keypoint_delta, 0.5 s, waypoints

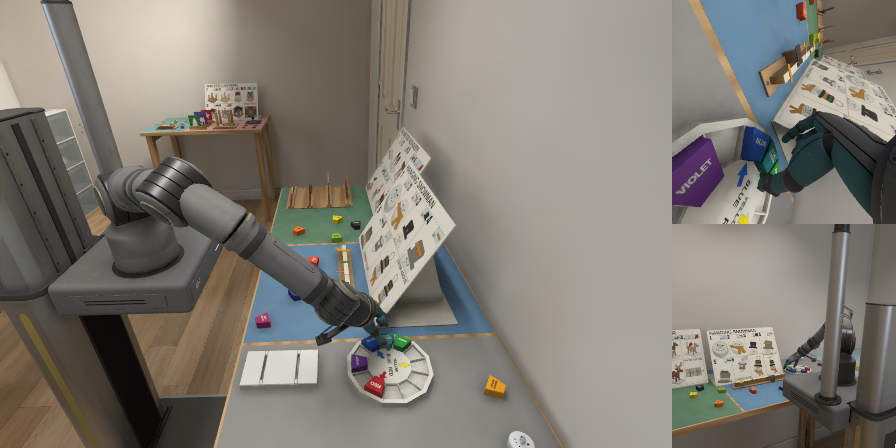R 95 571 570, 55 83 -7, 8 3 100, 37, tips 12 5 105, 13 72 105, 5 36 60. Base. Camera 1386, -1 47 88, 100 2 0

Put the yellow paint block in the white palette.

R464455619487499478491509486t500500500i500500500m500500502 B500500500
